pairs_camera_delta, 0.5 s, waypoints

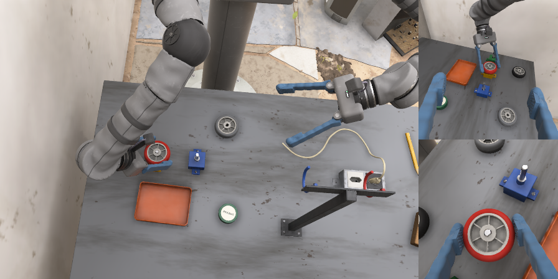R -147 38 1123, 44 -3 90, 57 79 -25, 72. L 181 -58 917, -92 23 33, -9 -92 39, 124. Camera 1130, 7 -35 -93

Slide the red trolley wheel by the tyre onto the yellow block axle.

R: position x=+0 y=+2 z=+4 rotation rx=-0.1 ry=+0.1 rz=+0.5 grip=+27 | L: position x=+0 y=+0 z=+0
